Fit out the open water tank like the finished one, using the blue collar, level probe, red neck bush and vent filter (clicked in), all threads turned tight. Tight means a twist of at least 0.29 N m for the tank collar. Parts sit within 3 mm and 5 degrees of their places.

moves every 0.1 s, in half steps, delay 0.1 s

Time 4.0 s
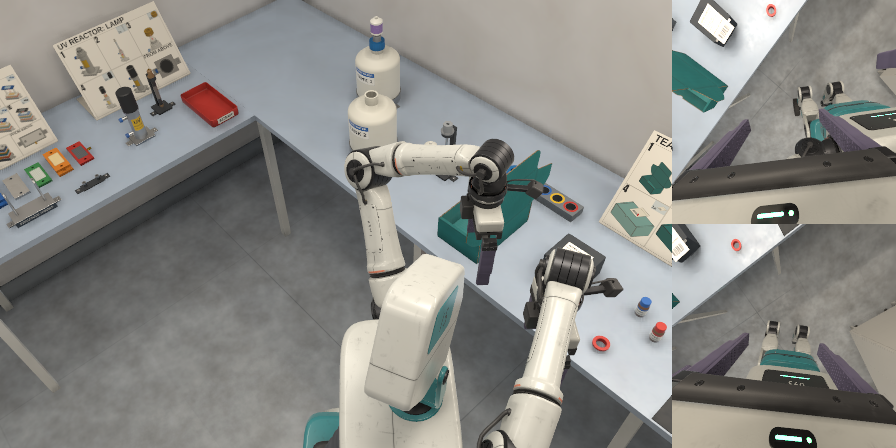C549 R574764383500600500499500400128e544717317 L556762443500600500499500400128e502730481

hold
B500500503
B500500510
B500500521
B501500532
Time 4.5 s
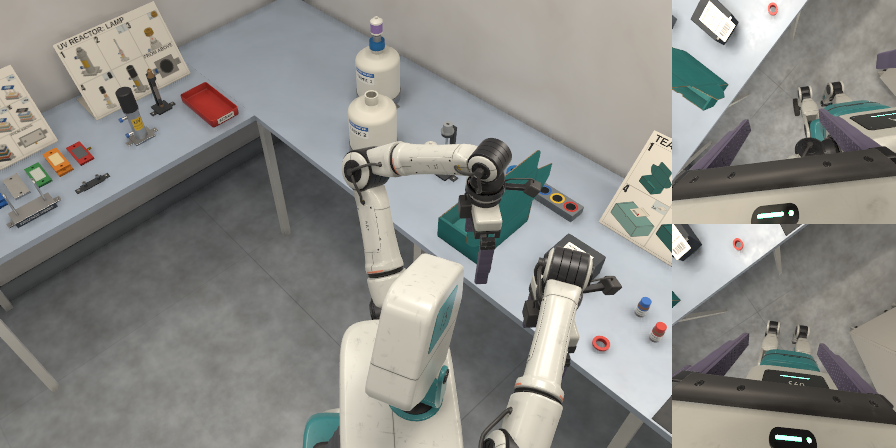C549 R574764384500600500501500400128e544717318 L554762444500600500501500400128e500730481

L498500501 B501500541
R501500502 B501500549
L498500501 B501500557
R498500501 B501500564
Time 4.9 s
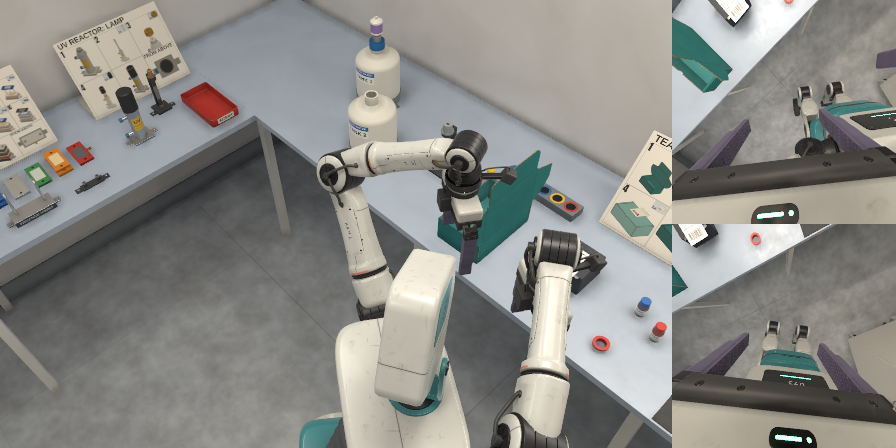C549 R571764394500600500514500401128e550717324 L544762451500600500515500401128e487731480

B501500570
B502500574
B502500576
B502500577
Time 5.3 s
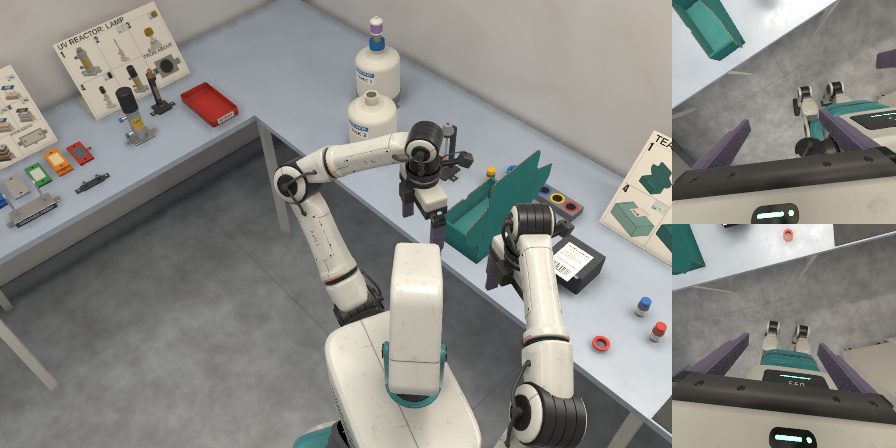C549 R565764410500600500536500407128e559717336 L525762459501600500536500407128e464731475

B501500577
B501500576
B501500573
B502500569
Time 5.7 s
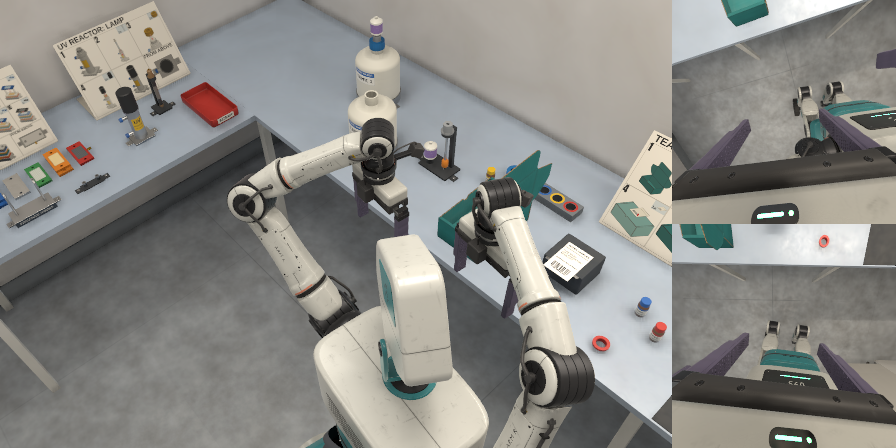C549 R554764424500600500557500418128e566717351 L504762462501600500557500418128e440731464

L500500500 B502500563
B501500556
B501500548
B501500539
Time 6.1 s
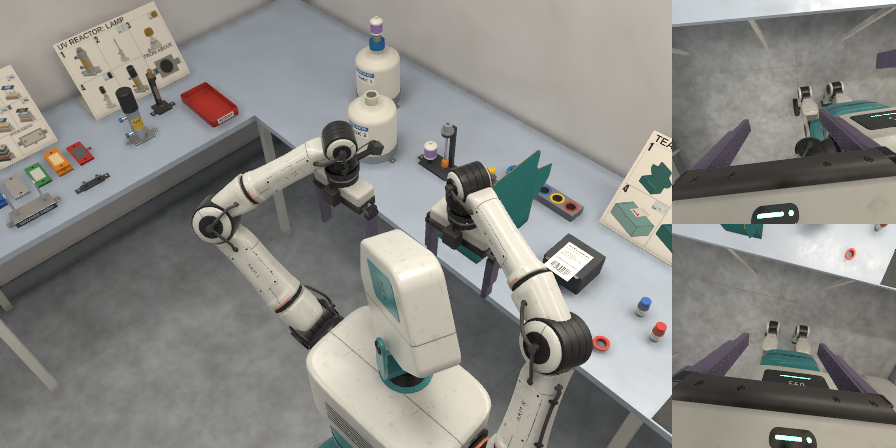C549 R543764433500600500571500430128e569717365 L487762462501600500571500430128e423731450

B501500530
B500500520
L502500499 B500500509
R502500499
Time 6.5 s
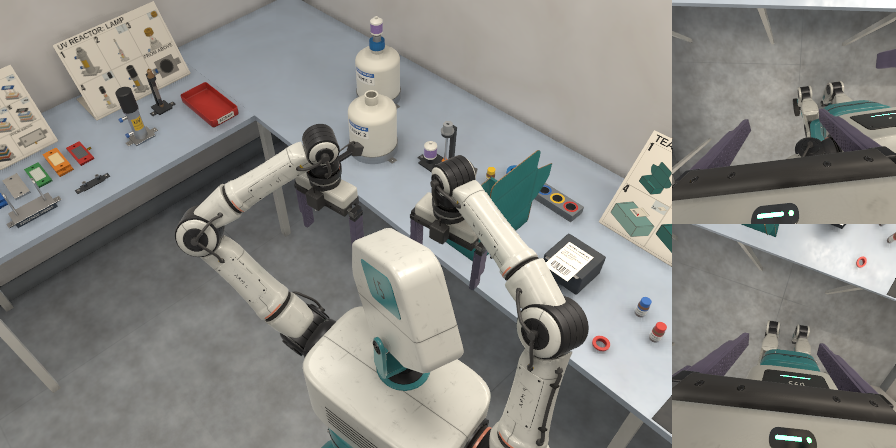C549 R538764437500600500577500436128e569717371 L480762460501600500577500436128e416731443

L503500501
hold
hold
R513512500500500500460
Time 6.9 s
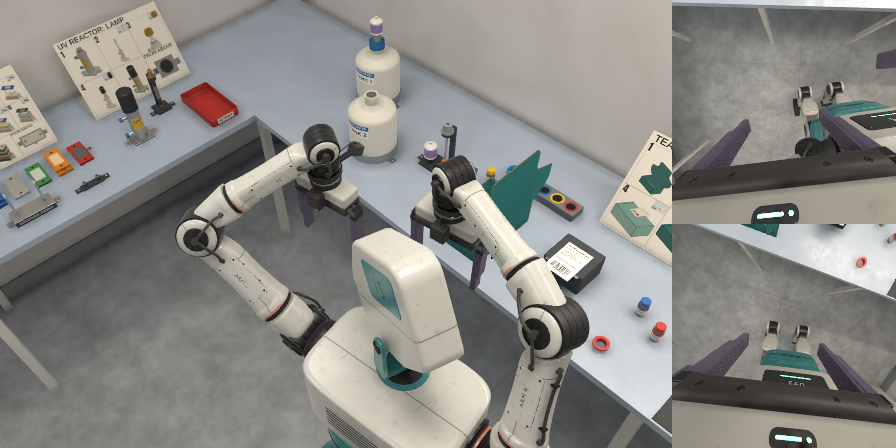C549 R538764437500600500577500436128e570717371 L480762461500600500577500436128e416730443

R531526501500500500460
R550540503500500500460
R563550504500500500460
R572558504500500500474e552512484
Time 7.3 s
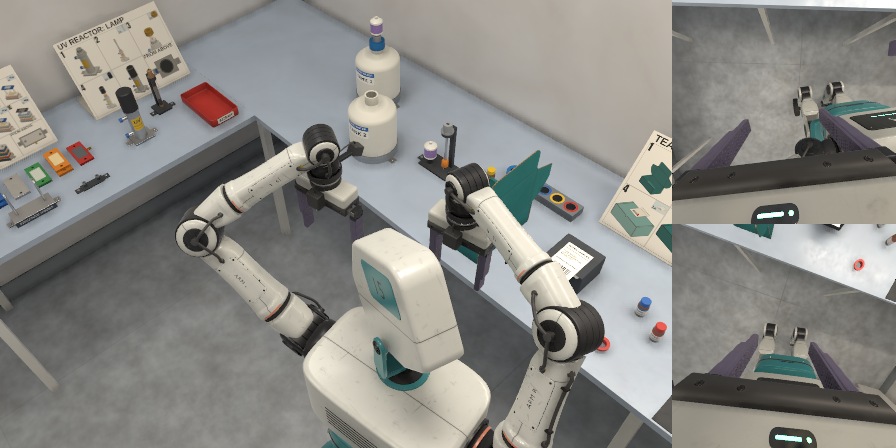C549 R546771437500600500577500436088e575718370 L480762461500600500577500436128e416730442

R577562504e551514485
R579562503e552518489
R579562503e551520492
R579562503e549522492
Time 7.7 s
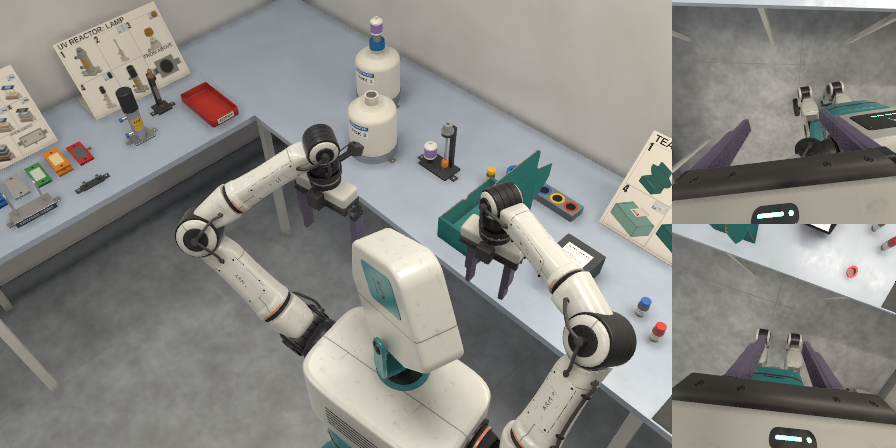C549 R563785438500600500577500436068e587722368 L480762461500600500577500436128e416731443

R579562505e546524494
R579564505e544528495
R577564504e542530496
R577562504e539530498
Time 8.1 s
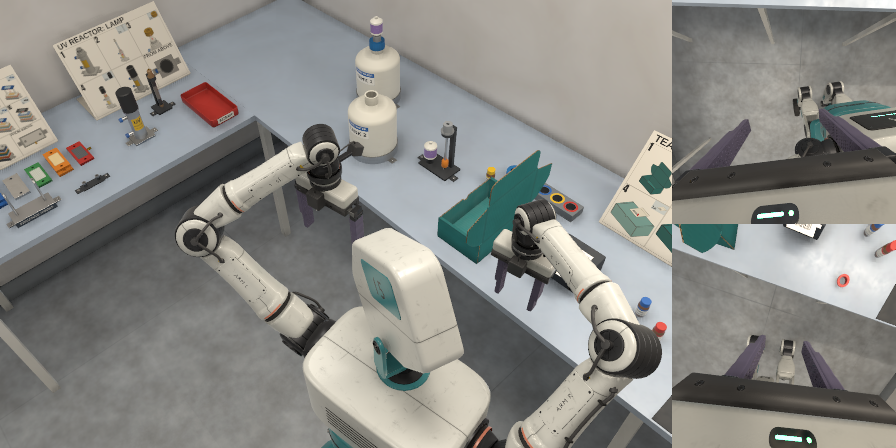C549 R581799439500600500577500436068e598727366 L480762461500600500577500436128e416731443

R579562503e537530498
R579562505e538532500
R579562505
R579562503e545550501
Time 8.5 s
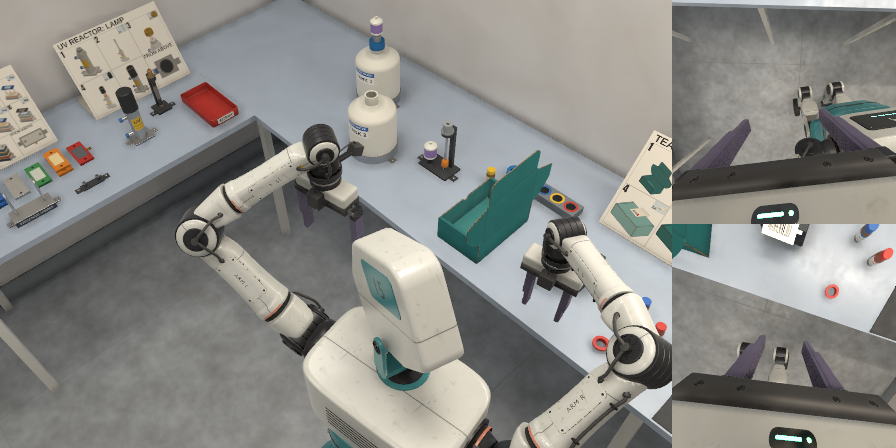C549 R599813440500600500577500436068e607735366 L480762461500600500577500436128e416730442

R579562503e545556501
R579564505e543562502
R578564506e537558503
R577564504e529552506
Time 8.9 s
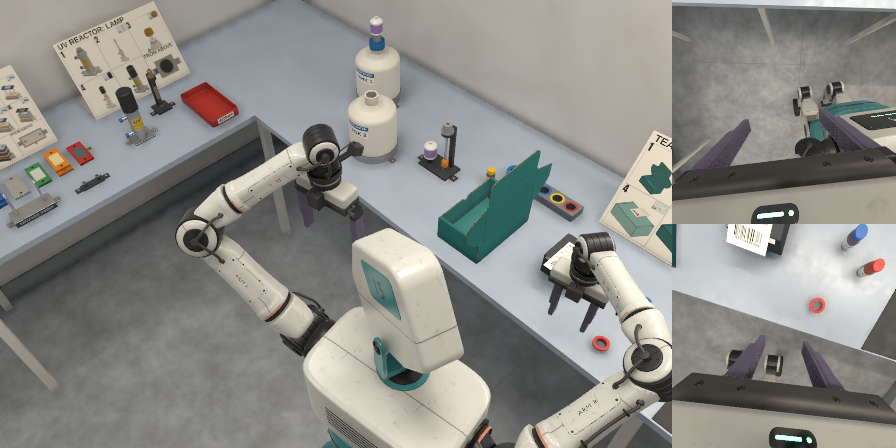C549 R616827441499600500577500436068e617747367 L480762461500600500577500436128e416731442

R579562503e528556507
R577560504e523556507
R572556504e516546510
R557546504
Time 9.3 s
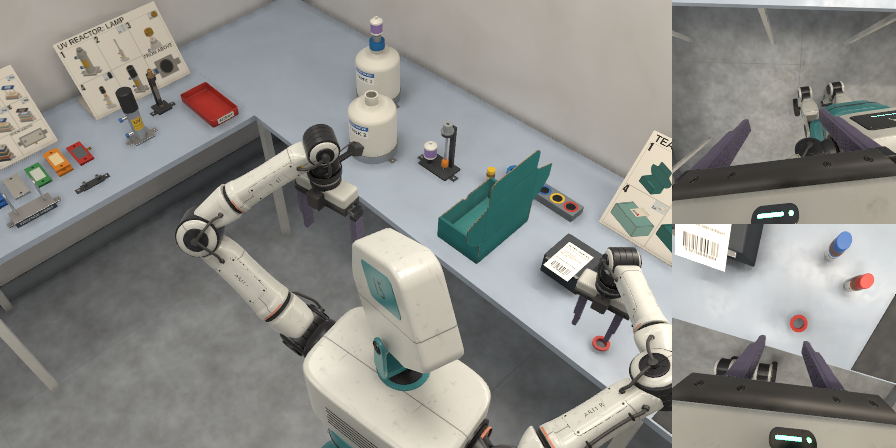C549 R633841442499600500577500436068e623759369 L480762461500600500577500436128e416731442

R541534503
R528522503
R518512501
hold
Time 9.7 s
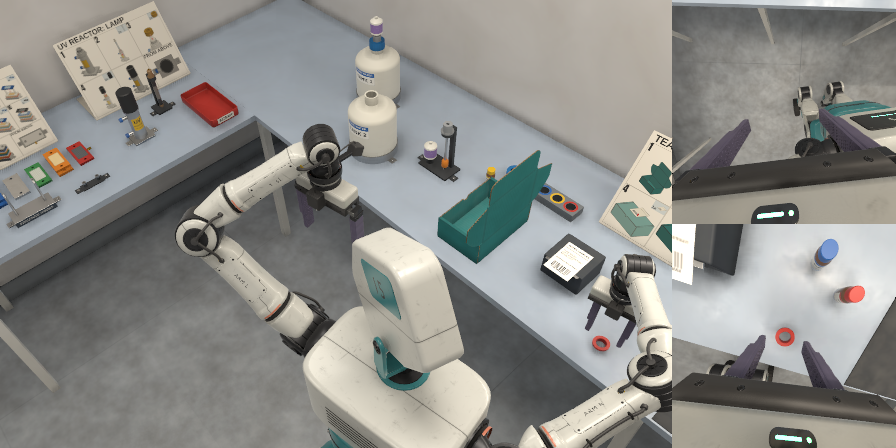C549 R642848443500600500577500436068e624766371 L480762461500600500577500436128e416730443

R502502499
R500500500
hold
R500502500
R498518501
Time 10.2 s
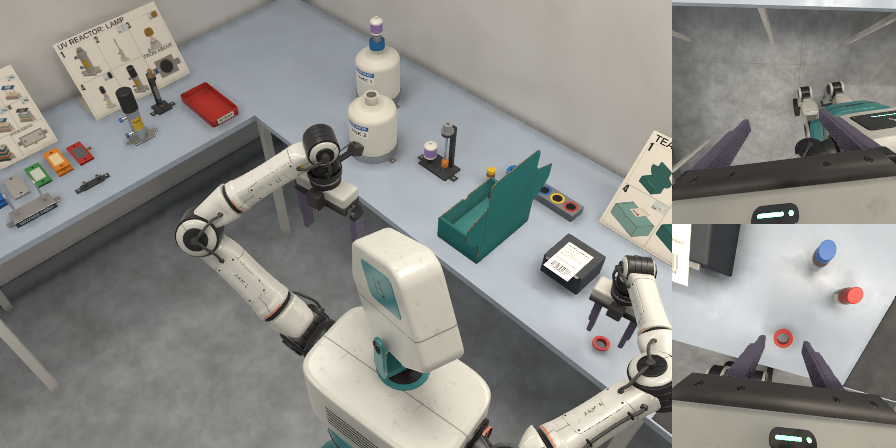C549 R642848443500600500577500436068e624766371 L480762461500600500577500436128e416730443

R496536500
R498540501
R500534500e507528501
R500518500
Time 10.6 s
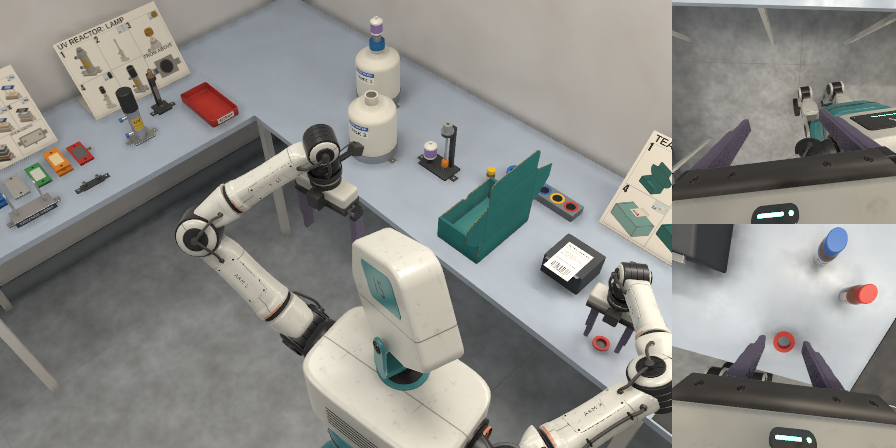C549 R642855443500600500577500436068e625769372 L480762461500600500577500436128e416730443

R500506500
hold
R500500500500500500460
R500502500500500500460
R500502500500500500460
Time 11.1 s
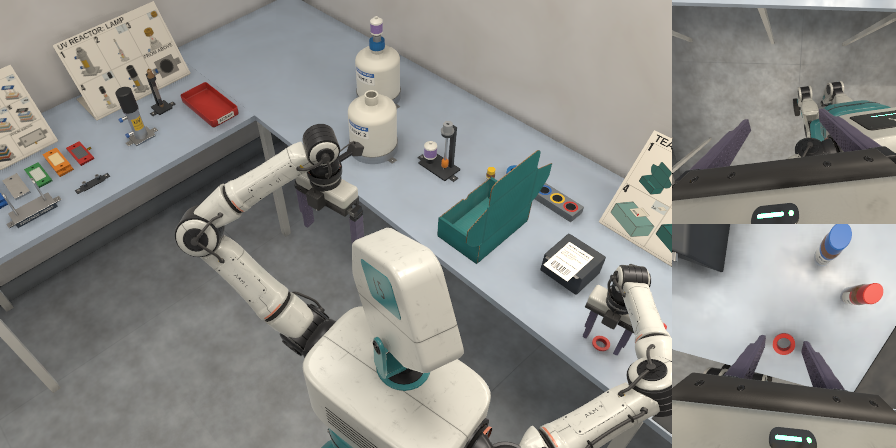C549 R642857443500600500577500436068e625772371 L480762461500600500577500436128e416730443

hold
R500500500500500500460
R500500500500500500460
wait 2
R500496500 L500498500
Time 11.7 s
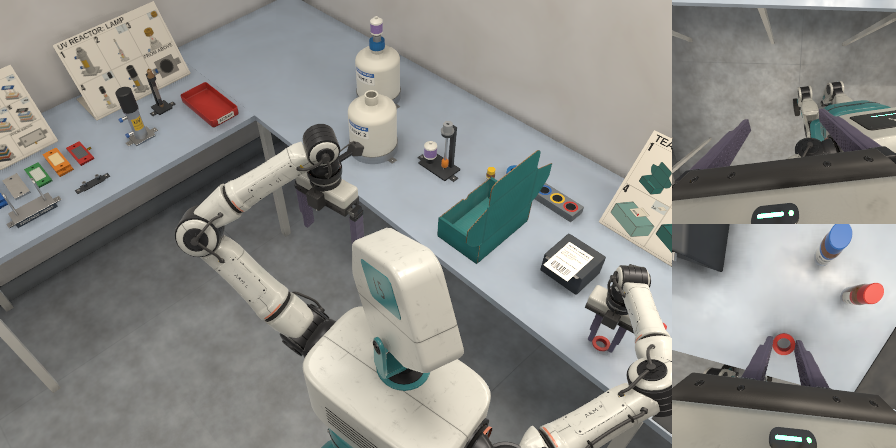C549 R642857443500600500577500436040e625772371 L480762461500600500577500436128e416730443

R500488500e500490500 L500488500e500488500
R500474500e500476500 L500474500e500474500
R500462500e500464500 L500462500e500462500
R500452500e500456500 L500454500e502456499
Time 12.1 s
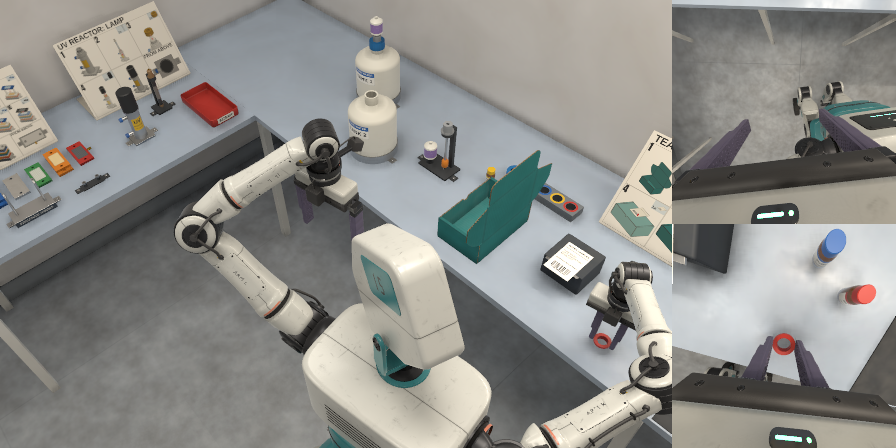C549 R642853443500600500577500436040e625769371 L480758461500600500577500436128e416728442

R500448500e500452500 L500448500e504454498
R499454498e500456500 L500454500e502456499
R500456500e500458500 L500456500e500458500
R500458500e500458500 L500458500e500458500
